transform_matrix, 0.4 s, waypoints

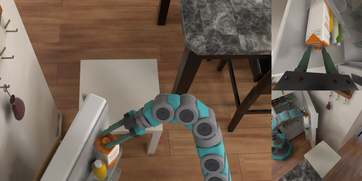R 601 147 1024, 39 73 -57, -88 47 1, 37. Camera 323 388 2118, 27 -36 -89, -74 -67 5
matrix: -0.273 -0.880 0.388 0.601 -0.497 0.474 0.727 0.147 -0.824 0.005 -0.567 1.024; gripper: 0.037

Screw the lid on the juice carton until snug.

matrix: -0.213 -0.929 0.304 0.601 -0.529 0.371 0.763 0.149 -0.822 0.002 -0.570 1.024
